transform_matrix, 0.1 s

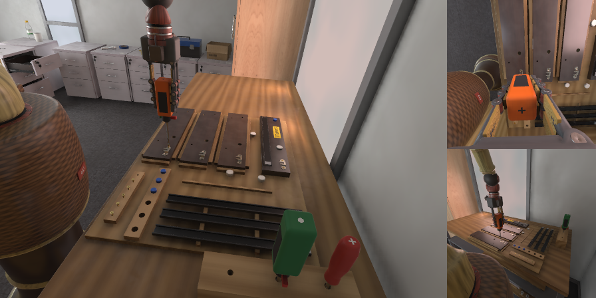R 456 72 197, 0 -1 -100, 96 -28 1, 41. Base. Camera 494 -615 487, 18 81 -55, 98 -17 6
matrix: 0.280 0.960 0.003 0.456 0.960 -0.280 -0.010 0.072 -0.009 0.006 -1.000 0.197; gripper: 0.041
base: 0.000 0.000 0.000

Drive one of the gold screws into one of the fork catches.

matrix: 0.280 0.960 0.005 0.456 0.960 -0.280 -0.010 0.072 -0.009 0.007 -1.000 0.196; gripper: 0.020
